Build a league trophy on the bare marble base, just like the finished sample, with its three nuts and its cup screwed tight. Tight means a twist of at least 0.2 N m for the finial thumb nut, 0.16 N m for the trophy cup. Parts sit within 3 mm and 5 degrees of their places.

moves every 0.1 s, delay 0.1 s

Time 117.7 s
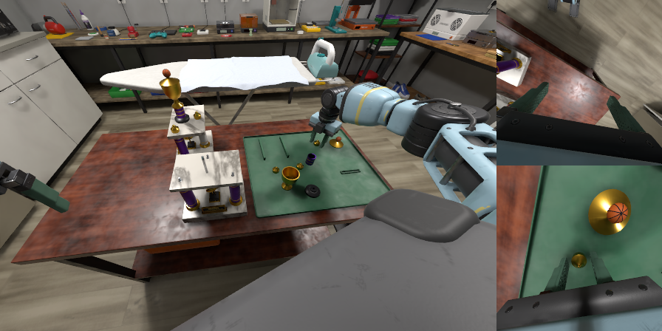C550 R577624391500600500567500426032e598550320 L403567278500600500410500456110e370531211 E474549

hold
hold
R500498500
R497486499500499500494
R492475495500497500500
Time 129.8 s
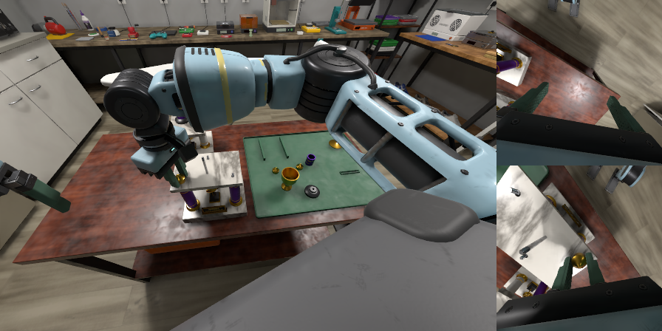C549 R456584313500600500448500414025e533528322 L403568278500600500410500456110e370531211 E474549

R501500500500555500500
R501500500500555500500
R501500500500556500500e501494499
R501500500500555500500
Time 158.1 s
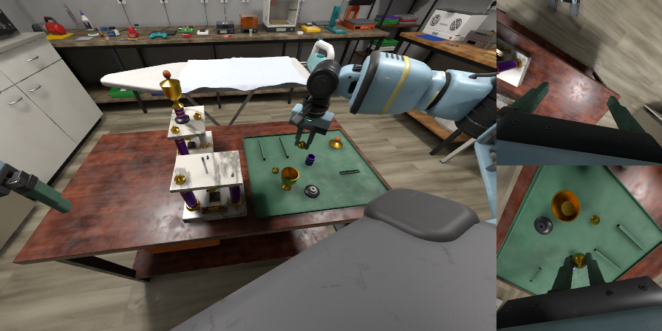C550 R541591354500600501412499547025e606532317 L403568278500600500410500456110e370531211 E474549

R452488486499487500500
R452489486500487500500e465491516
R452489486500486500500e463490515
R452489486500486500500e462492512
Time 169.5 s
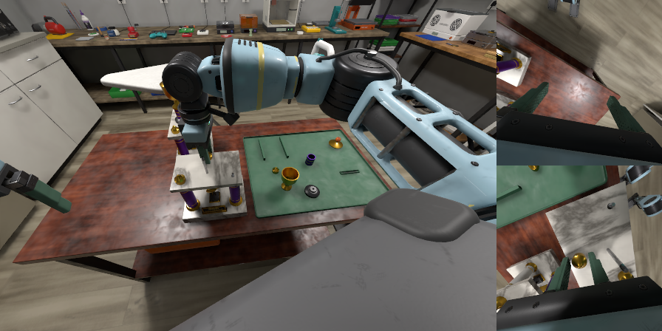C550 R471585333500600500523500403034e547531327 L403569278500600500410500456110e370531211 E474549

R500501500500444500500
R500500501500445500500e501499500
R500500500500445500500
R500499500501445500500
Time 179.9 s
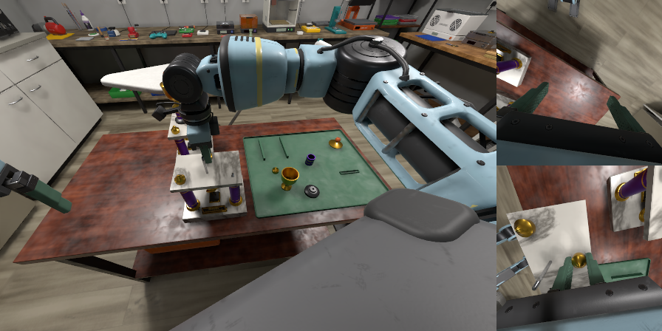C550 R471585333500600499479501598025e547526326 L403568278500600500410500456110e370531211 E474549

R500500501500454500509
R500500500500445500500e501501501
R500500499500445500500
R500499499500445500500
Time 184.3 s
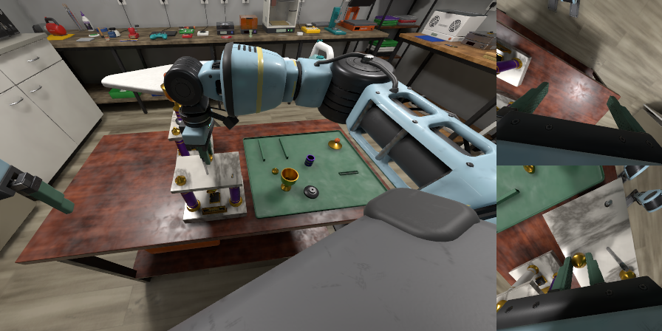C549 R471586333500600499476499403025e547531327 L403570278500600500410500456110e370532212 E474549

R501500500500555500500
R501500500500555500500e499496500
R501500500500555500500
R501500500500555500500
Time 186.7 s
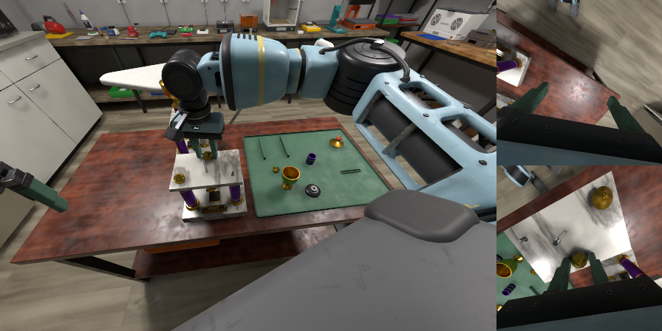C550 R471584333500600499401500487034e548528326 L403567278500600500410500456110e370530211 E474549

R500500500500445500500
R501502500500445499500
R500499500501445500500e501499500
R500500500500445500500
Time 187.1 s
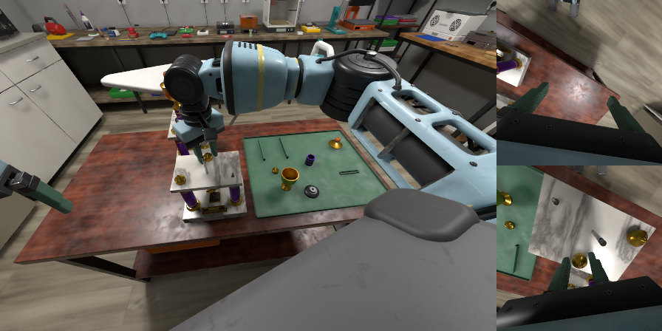C550 R471585333500600499443500418034e548531327 L403569278500600500410500456110e370531211 E474549

R500500500500445500500
R500501500500445500500
R500500500500445500500e499499500
R500500500500445500500
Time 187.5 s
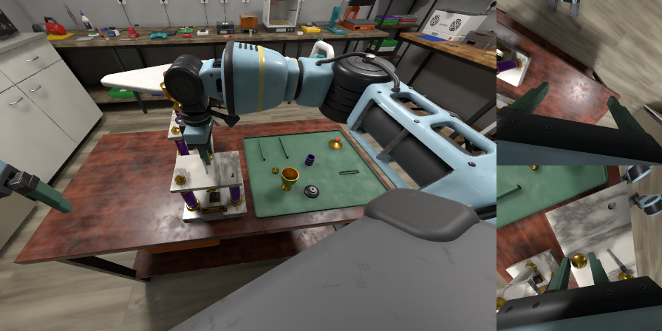C550 R471586333500600499523499403034e548532327 L403569278500600500410500456110e370532211 E474549

R499499500501445500500
R500500500501445500500
R500500500500444499500e498502500
R500501500500445499500
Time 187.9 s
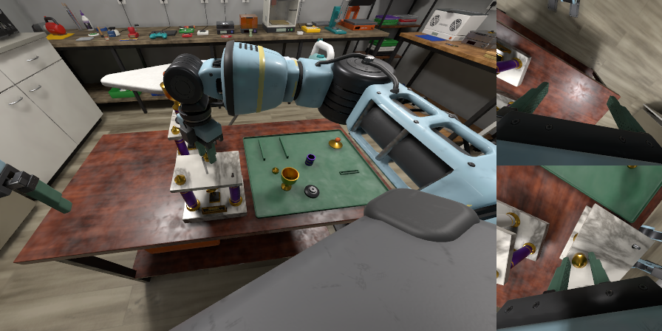C550 R471585333500600500588500452034e547533327 L403568278500600500410500456110e370531211 E474549

R500500500500445500500e501499500
R500500500500445500500
R500500500500445500500
R500501500500445500500
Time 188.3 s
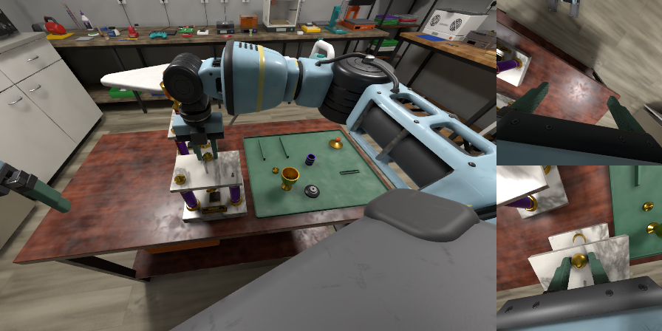C550 R471585333500600500594500533034e547533327 L403568278500600500410500456110e370531211 E474549

R500499500500445500500e501499500
R500500500500445500500
R500500500500452500485
R500500500500488500500
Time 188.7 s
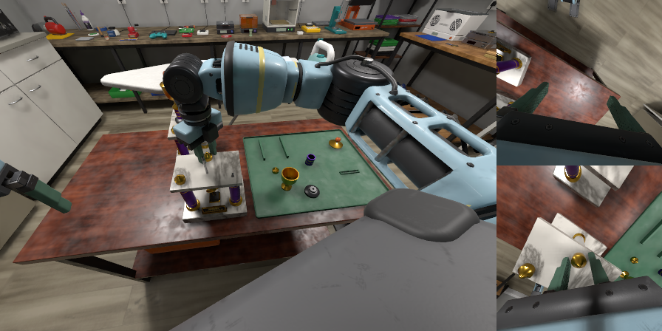C550 R471585333500600500540500592034e547534327 L403568278500600500410500456110e370531211 E474549

R500500500500527500500e500497500
R500500500500545500500
R500500500500548500500
R500500500500548500493e499499500
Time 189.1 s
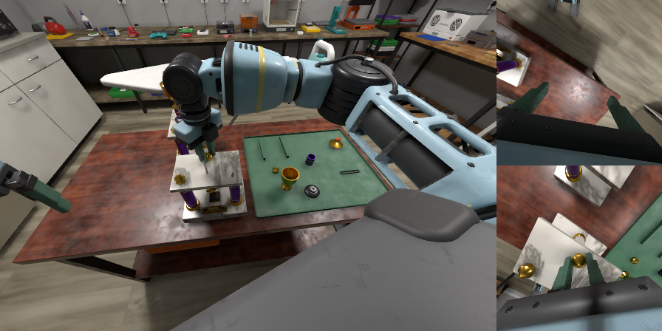C550 R471585333500600500571500570025e547533327 L403568278500600500410500456110e370531211 E474549

R500500500500548500500
R500500500500549500500e500498500
R500500500500549500500
R500500500500549500500e500498500
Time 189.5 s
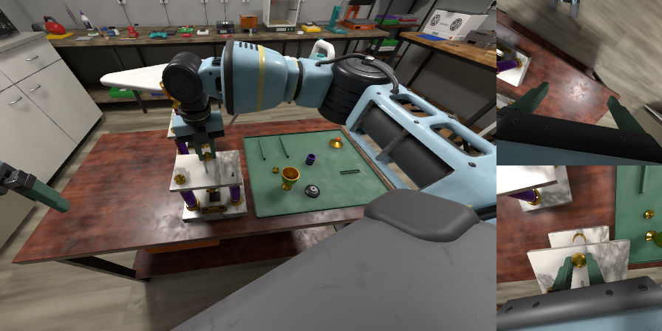C550 R471584333500600500600500505025e547532327 L403567278500600500410500456110e370531211 E474549

R500500500500545500500
R500500501500528500500
R500500501500511500500
hold
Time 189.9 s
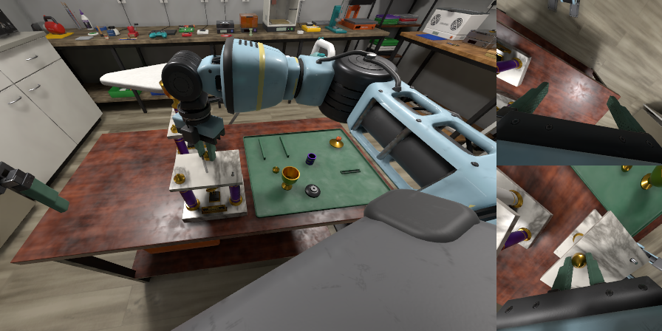C550 R471584333500600499589500455025e547532327 L403567278500600500410500456110e370531211 E474549

hold
R500500500500514500500
R500500500500527500500
R500500500500531500500
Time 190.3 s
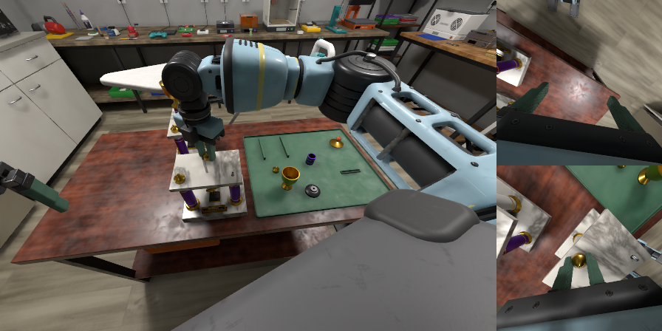C550 R471584333500600499582499443025e547532327 L403567278500600500410500456110e370531211 E474549

R500500500500531500500
R500500500500532500500e500497500
R500500500500532500500
R500500500501532500500
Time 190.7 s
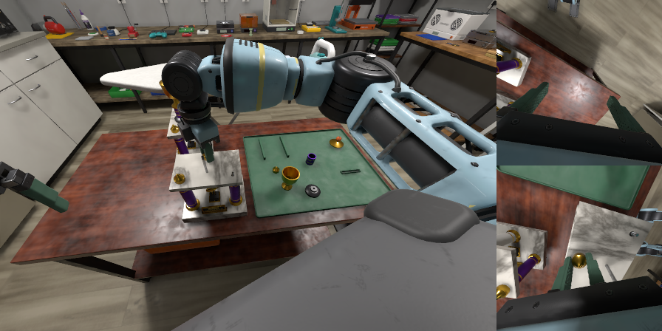C550 R471583332500600499548499412025e547530327 L403566278500600500410500456110e370531211 E474549

R500500500500530500500
R500500500500519500500
R500500500500508500500
hold
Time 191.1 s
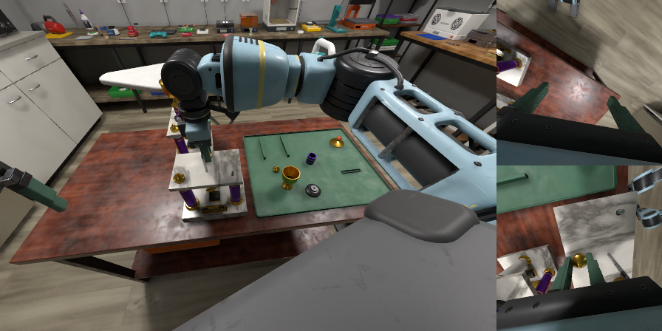C550 R471583332500600500516500401026e547530327 L403566278500600500410500456110e370530211 E474549

hold
hold
hold
R500500500500523500500e500494499
R500500500500547500500
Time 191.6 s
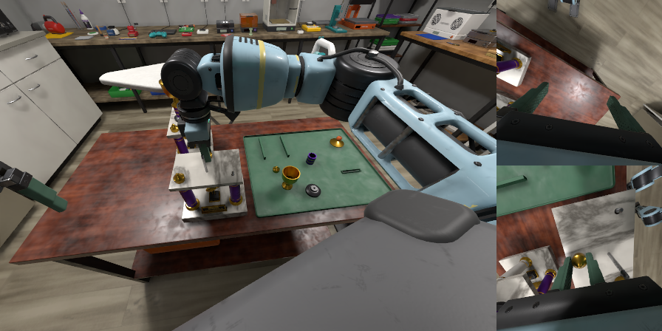C550 R471584333500600500502500400026e547530327 L403567278500600500410500456110e370531211 E474549

R500500500500555500500
R500500500500551500515
R500500501500533500500e502498500
hold
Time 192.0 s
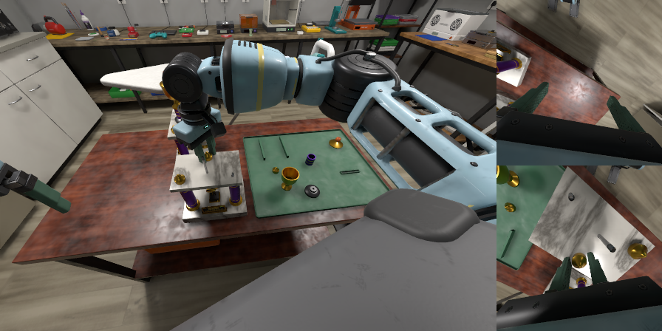C550 R471584333500600499438500421041e547530327 L403567278500600500410500456110e370531211 E474549

R500499500500502500500
R500497500
R502488500
R505477501500497500500
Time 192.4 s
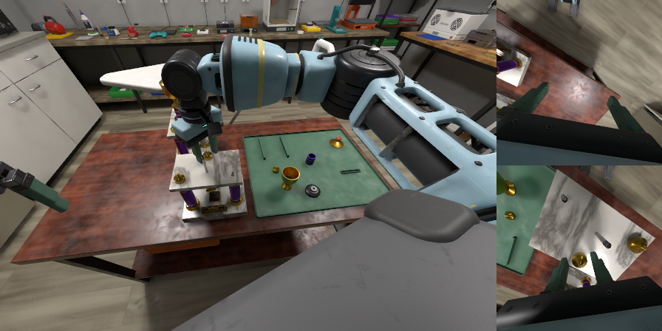C550 R471582333500600499437500422041e548529326 L403567278500600500410500456110e370531211 E474549

R515477505500491500500
R525483508500485500500
R530486510500482500500e527493502
R530486510500482500500e528493501
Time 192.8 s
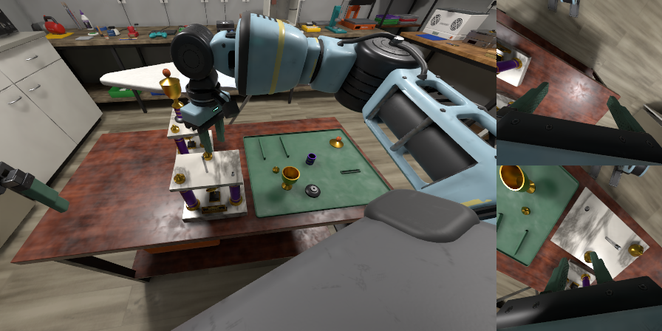C550 R481573336500600500453500412041e556525327 L403567278500600500410500456110e370531211 E474549

R529486510500482500500e527494500
R529486510500482500500
R530486510500482500500
R530487509500483499500
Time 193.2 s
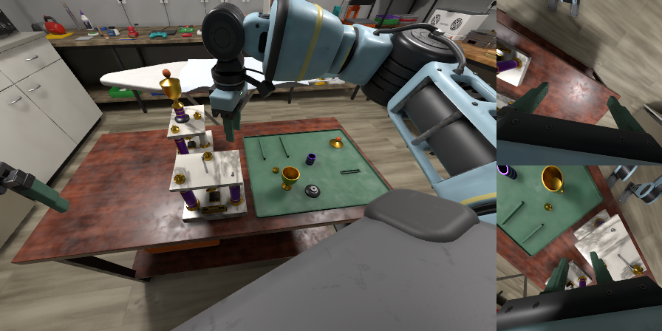C550 R494567340499600500479500402041e569524327 L403567278500600500410500456110e370531211 E474549

R529487509500483499500
R529486510500482500500
R530486510500482500500
R530486510500482500500
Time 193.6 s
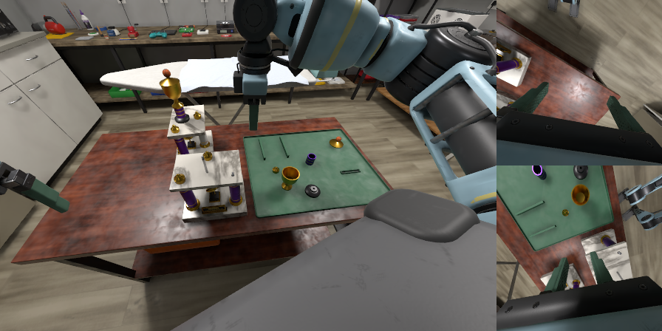C550 R507561344500600500506500400041e579523326 L403567278500600500410500456110e370531211 E474549

R529486510500482500500e521495494
R529488509500482499500
R528492509500483499500
R525497508500483500500
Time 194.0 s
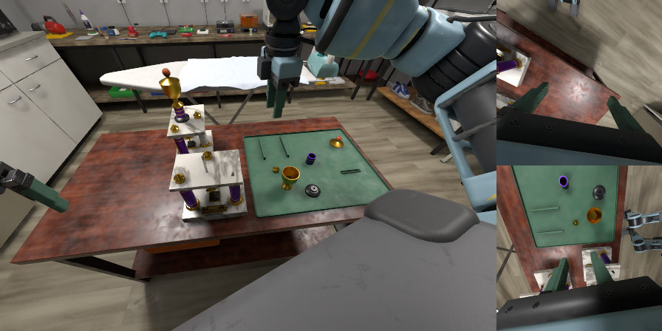C550 R519555349500600500533500406041e588522323 L403567278500600500410500456110e370531211 E474549

R520508507500482500500
R514520505500482500500
R508533503500482500500
R504543502501482500500e510515498
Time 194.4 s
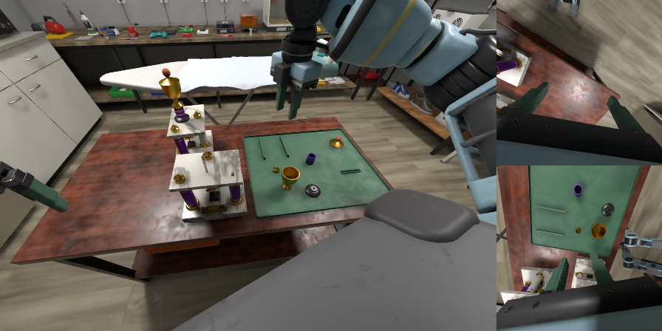C550 R526564351500600500558500418041e595527322 L403567278500600500410500456110e370531211 E474549

R502549501501482500500
R501551500500482500500
R500552500500482499500
R500552500500483500500
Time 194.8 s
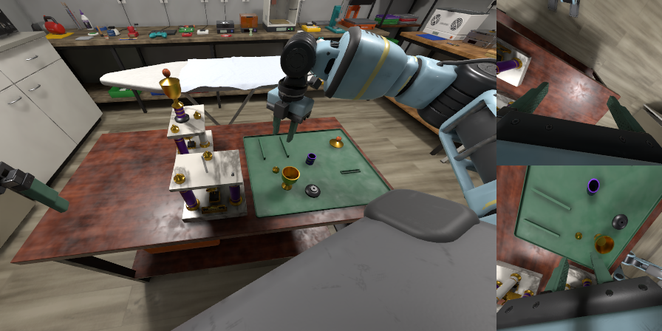C550 R526586351500600500578500437041e597536322 L403567278500600500410500456110e370531211 E474549

R499552500500483500500e500518500
R500551500500484500500e499516500
R500543500501490500500
R500533500501496500500
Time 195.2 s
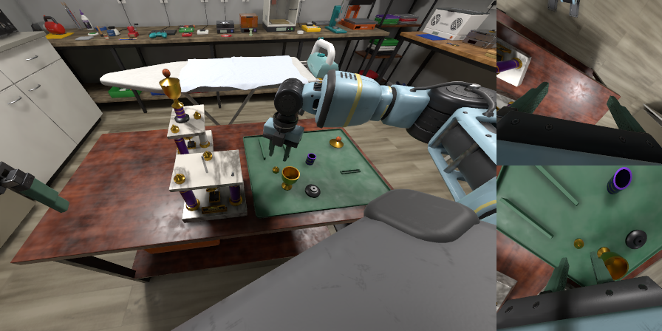C550 R526607351500600500590500455041e596543322 L403567278500600500410500456110e370531211 E474549

R500517500
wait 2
R500500500
hold
R501506501
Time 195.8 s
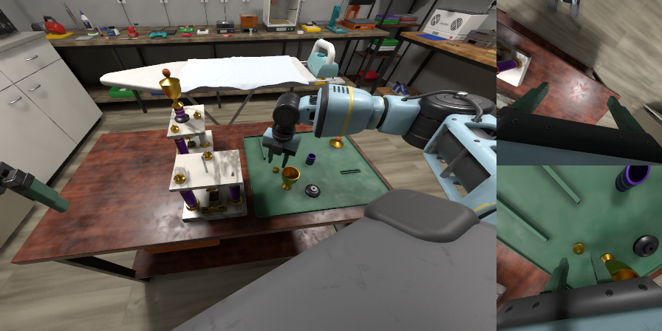C550 R526612351500600500590500456041e596545322 L403567278500600500410500456110e370531211 E474549

R502517503499499500500
R501525503
R500526501
R500519500
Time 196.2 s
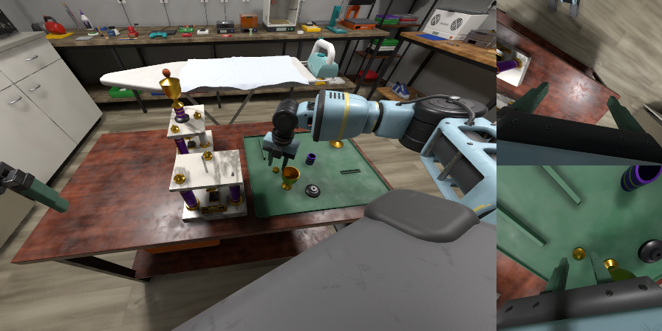C550 R527620352500600499590500457041e595549322 L403567278500600500410500456110e370531211 E474549

R501509500
hold
R500500500
hold
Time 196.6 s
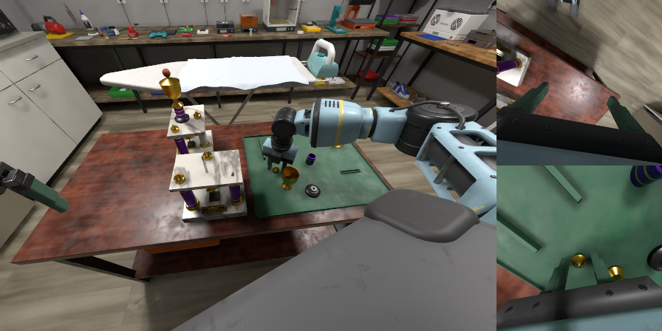C550 R527623352500600499590500457041e595550322 L403567278500600500410500456110e370531211 E474549

R500500500500500500479
hold
hold
hold
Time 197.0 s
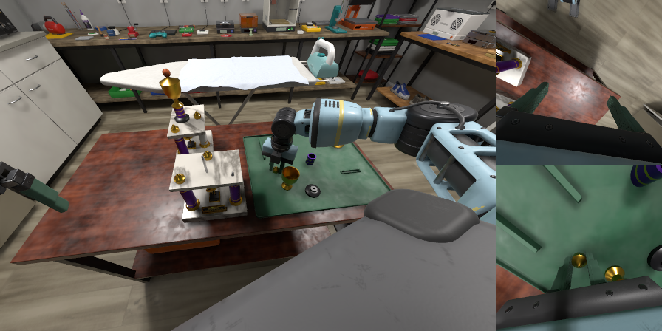C550 R527623352500600499590500457026e595550322 L403567278500600500410500456110e370531211 E474549

R500493500
R500480500500500500493
R500466500500497501504e505483500
R500454500500490500500
